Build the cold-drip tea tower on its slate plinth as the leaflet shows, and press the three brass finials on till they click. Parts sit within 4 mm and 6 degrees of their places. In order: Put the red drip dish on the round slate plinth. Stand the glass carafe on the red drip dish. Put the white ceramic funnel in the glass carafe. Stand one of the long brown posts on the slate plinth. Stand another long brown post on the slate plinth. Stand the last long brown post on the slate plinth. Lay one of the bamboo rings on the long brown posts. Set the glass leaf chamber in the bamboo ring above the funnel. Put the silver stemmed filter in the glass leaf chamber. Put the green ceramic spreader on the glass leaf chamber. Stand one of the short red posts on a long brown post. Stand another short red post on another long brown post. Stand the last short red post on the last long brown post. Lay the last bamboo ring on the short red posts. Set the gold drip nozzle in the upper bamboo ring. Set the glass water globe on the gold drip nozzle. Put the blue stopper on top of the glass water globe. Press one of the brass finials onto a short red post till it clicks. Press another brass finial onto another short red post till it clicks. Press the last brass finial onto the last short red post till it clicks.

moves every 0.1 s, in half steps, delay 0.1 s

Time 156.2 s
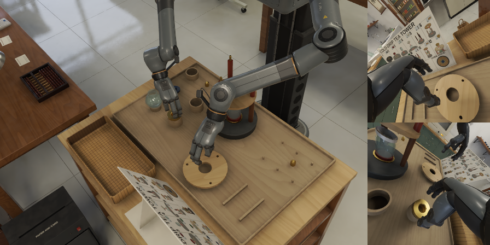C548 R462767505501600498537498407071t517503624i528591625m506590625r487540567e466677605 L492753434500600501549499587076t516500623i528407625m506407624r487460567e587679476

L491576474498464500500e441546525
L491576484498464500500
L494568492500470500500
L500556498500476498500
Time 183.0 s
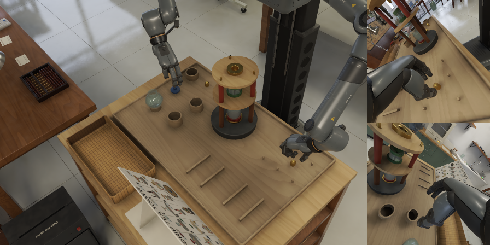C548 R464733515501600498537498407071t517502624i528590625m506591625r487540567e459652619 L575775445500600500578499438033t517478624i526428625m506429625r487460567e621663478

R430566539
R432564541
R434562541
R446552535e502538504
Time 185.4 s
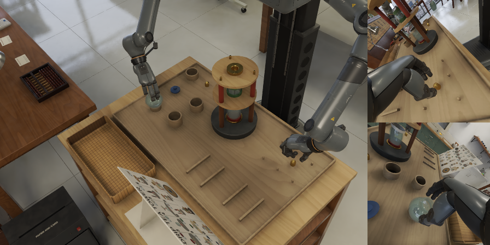C548 R439766529500600497537498407054t517511624i527582625m506582625r487540567e461676622 L575775445500600500578499438033t517478624i526428625m506429625r487460567e620662478

Rt500504500i500495500m500495500
Rt500504500i500495500m500495500
Rt500504500i500495500m500495500
Rt500504500i500495500m500495500
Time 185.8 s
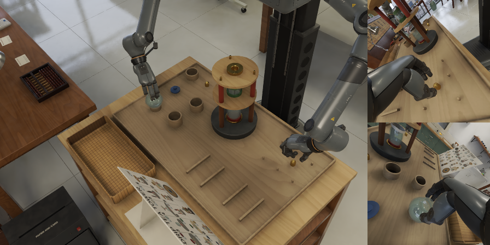C548 R439766529500600497537498407044t517516624i526576625m506576625r487540567e460676622 L575775445500600500578499438033t517478624i526428625m506429625r487460567e620662478

Rt500504500i500495500m500495500
Rt500499500i500500499m500495500
Rt500501500i500499500m500499500
R500500500t501508499i500496500m500497499r500500499
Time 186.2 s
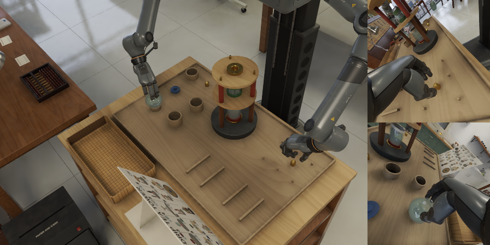C548 R439765529500600497537498407038t517517624i526573624m506571625r487540567e461676622 L575775445500600500578499438033t517478624i526428625m506429625r487460567e620662478

Rt501516497i499493499m500495498r500500497
Rt501512498i500495499m500496498
R500496500t501512498i500494499m500495498r500500497
R500480500t501512498i499493499m500494498r500500497
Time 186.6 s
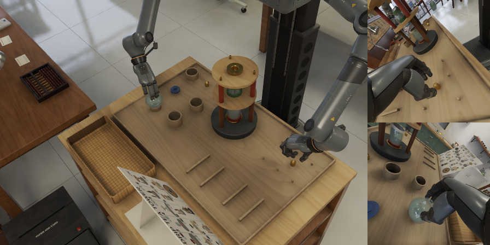C548 R439766529500600497537498407036t517519623i526572625m506571625r487540564e460676622 L575775445500600500578499438033t517478624i526428625m506429625r487460567e620662478

R500462500r500500497e492468510
R504450500t501513497r500500497
R510444498t501514497i499492498m500493498r500500497
R528432489t501516497i499491498
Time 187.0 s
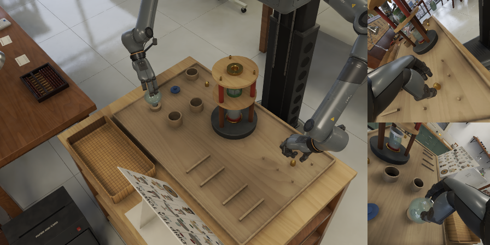C548 R440757528500600497537498407035t517519623i526572625m506571624r487540561e459669625 L575775445501600500578499438033t517478624i526428625m506429625r487460567e621663478

R545420482t501517497i499490498m500492498r500501497
R559416477e494434506
R567418475e500430500
R569420475r500501499
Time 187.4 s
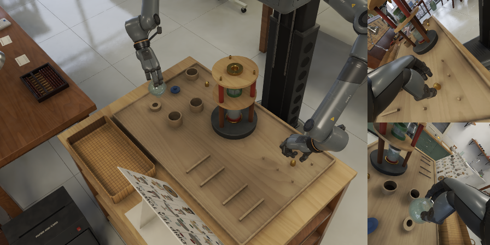C548 R448743525500600497537498407035t517519623i526572625m506571625r487541558e458660627 L575775445501600500578499438033t517478624i526428625m506429625r487460567e621663478

R571422475
R573422477
R571422479e510444492
R571422479e513442487
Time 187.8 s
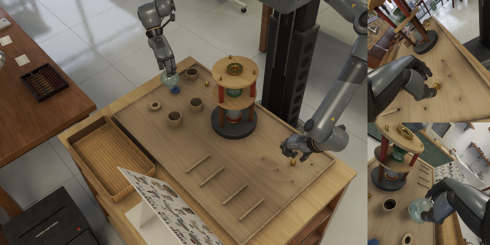C548 R465724519500600498537498407035t516519623i526572625m506571625r487542557e459644626 L575775445501600500578499438033t517478624i526428625m506429625r487460567e621663478

R573422479
R573422481
R571420483
R571420485e521448485
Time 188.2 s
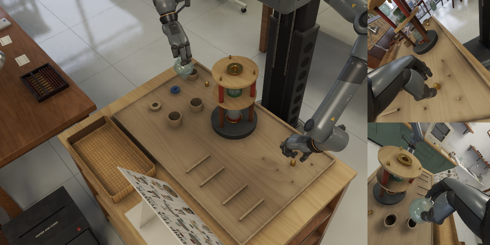C548 R479709515500600498537498407035t516519623i526572625m506571625r487542557e462635624 L575775445500600500578499438033t517478624i526428625m506429625r487460567e621663478

R573422485e523450483
R575424484
R579430482
R589446476
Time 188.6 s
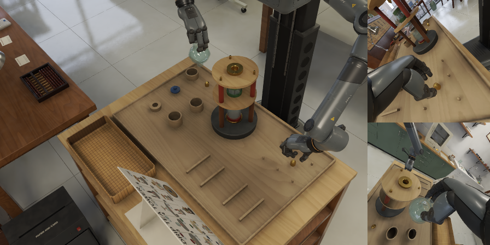C548 R497690512500600498537498407035t516519623i526572625m506571625r487542557e468623620 L575775445501600500578499438033t517478624i526428625m506429625r487460567e621663478

R593468472e532466454
R591492466e535472444
R582510464500500500500e535480442
R561520471
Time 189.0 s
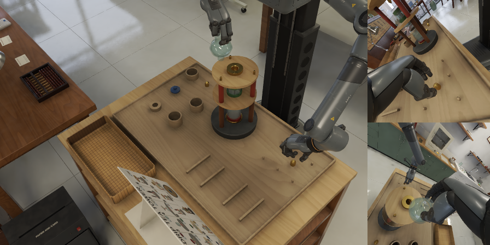C548 R517685505500600498537499407035t516520623i526572625m506571625r487542557e475617608 L575775445500600500578499438033t517478624i526428625m506429625r487460567e621663478

R537520482
R516512493
hold
hold
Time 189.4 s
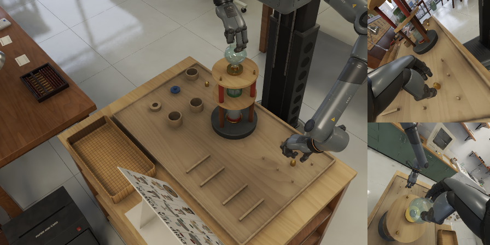C548 R524689501500600498537499407035t516520623i526572625m506571625r487542557e477617604 L575775445500600500578499438033t517478624i526428625m506429625r487460567e621663478

R500498502
hold
hold
hold
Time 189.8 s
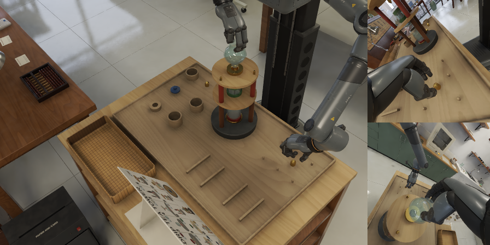C548 R524689502500600498537498407035t516520623i526572625m506571625r487542557e477617604 L575775445500600500578499438033t517478624i526428625m506429625r487460567e621663478

hold
hold
hold
R500506500
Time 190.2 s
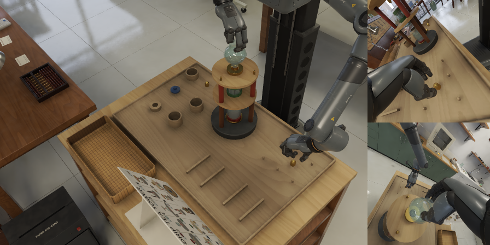C548 R524689502500600498537498407035t516520623i526572625m506571625r487542557e477617604 L575775445501600500578499438033t517478624i526428625m506429625r487460567e621663478

R500514500
R500516502
R500514502
R500516500
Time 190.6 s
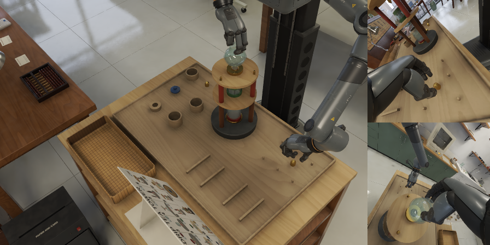C548 R524692502500600498537498407035t516520623i526572625m506571625r487542557e477618603 L575775445500600500578499438033t517478624i526428625m506429625r487460567e621663478

R500518500
R500518500
R500516502
R500510502e504496498
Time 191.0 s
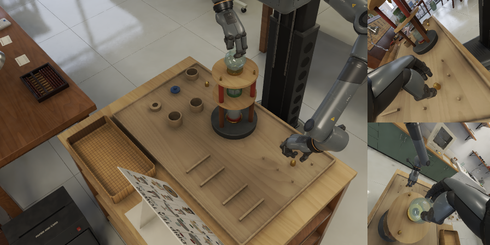C548 R524695502500600498537498407035t516520623i526572625m506571625r487542557e477619602 L575775445500600500578499438033t517478624i526428625m506429625r487460567e621663478

hold
hold
hold
hold
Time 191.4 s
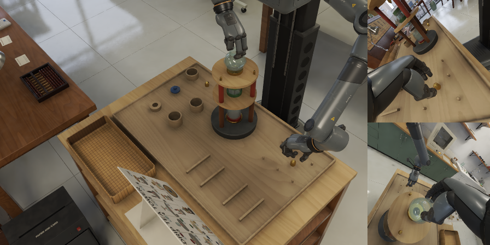C548 R524696502500600498537498407035t517519623i526572625m506571625r486543557e477618602 L575775445500600500578499438033t517478624i526428625m506429625r487460567e621663478

Rt502513498i499493498m500494498r500501500
Rt501504499i500498499m500498499r500501500
Rt500499500i500501500m500501500r500499500
Rt500499500i500501500r500499500
Rt500499500i500502500m500502500
Rt500498500i500502500m500503500
Rt500495500i501507500m500508500r500500502
Rt500491500i501510500m500511500r500499505
